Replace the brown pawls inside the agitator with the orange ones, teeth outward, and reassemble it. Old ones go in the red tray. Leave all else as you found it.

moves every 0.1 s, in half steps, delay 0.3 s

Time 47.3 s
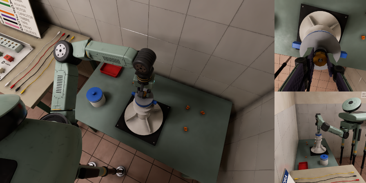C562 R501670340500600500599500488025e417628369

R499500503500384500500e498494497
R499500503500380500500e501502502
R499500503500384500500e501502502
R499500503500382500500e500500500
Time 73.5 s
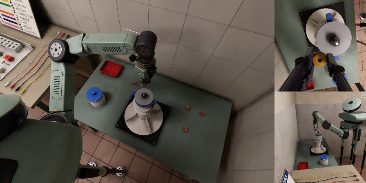C562 R502663354500600499438499422025e416622366

R510596578e503556525
R509604569e501560523
R508610558e501556519
R507614549e502558518
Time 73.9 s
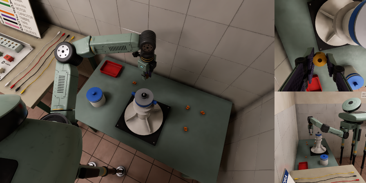C562 R505681374499600499438499422025e416632371

R505620540e504562517
R506620530e502562513
R504626524
R504626517502500499500
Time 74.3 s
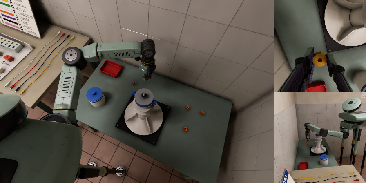C562 R506705387499600499438499422025e417645376

R502624511
R502620506
R501606502
R500584500
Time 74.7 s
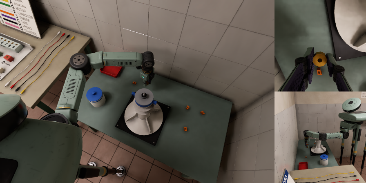C562 R507732392499600500438499422025e419659378

R500558500
R500536500
R500516500
hold
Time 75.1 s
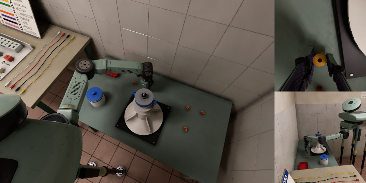C562 R507754392499600500438500422025e420671379

hold
R500500500500500500512
hold
hold
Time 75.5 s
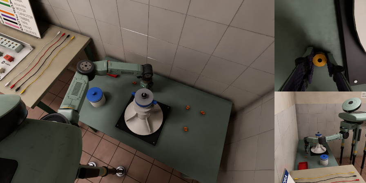C562 R507757392500600500438500422025e421673378

hold
hold
hold
R500468500
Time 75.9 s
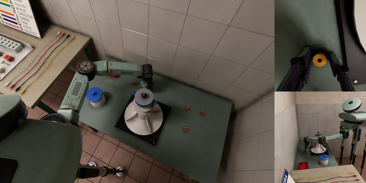C562 R507757392500600500438500422037e421673378

R500434500500500500540
R501404497500502500540
R498388494500504500540
R499374491500504500540
R499374484498504501540
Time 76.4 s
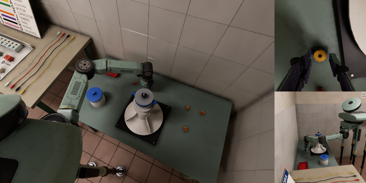C562 R507750393500600500438500422037e420669379

R498376479498504501540e494444492
R497378475500504500540e493446490
R495380467500504500540
R495382460498504501500
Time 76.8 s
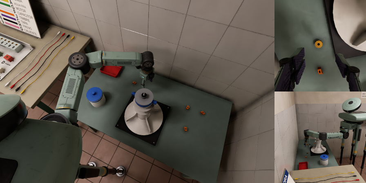C562 R507724390500600500436500423068e418656378

R495386450498504501500
R493390440498506501500
R492400428
R490412417498504501500
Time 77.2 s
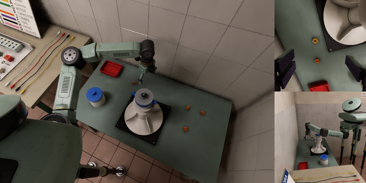C562 R506698383501600501433501425103e416643375

R489436403498504501500e499464484
R487462393498504501500e501472487
R485492394498504501500e502482492
R488516404498504501500e504492495
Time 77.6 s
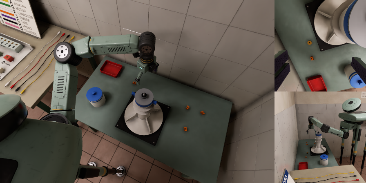C562 R504676368500600500431501428116e415631371

R494536434
R496550459
R499554484
R499548496
